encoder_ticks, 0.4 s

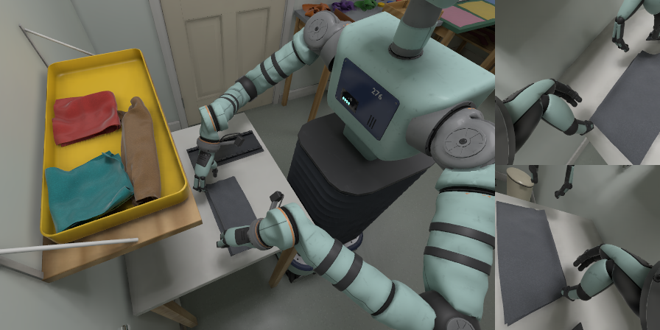R joints 44 29 -32 104 71 -97 46, 506 -78 68, -10 0 -99, 81 59 -8, 44, tips 13 11 104, 18 67 105, 3 68 105. L joints 51 54 -48 114 69 -76 74, 500 129 88, -8 -17 -98, -96 29 3, 40, tips 13 -13 104, 18 -65 105, 3 -66 105. Torso joints 226. Base. Camera 583 335 709, -26 -53 -80, -91 41 3
2548,2384,1689,3227,2859,942,2566,44,13,11,104,18,67,105,3,68,105,2628,2666,1499,3347,2830,1183,2887,40,13,-13,104,18,-65,105,3,-66,105,226,0,0,2048

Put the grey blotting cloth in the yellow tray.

2563,2373,1671,3200,2933,987,2381,44,13,11,104,18,67,105,3,67,105,2576,2718,1534,3398,2836,1281,2791,40,13,-13,104,18,-65,105,3,-66,105,226,0,0,2048
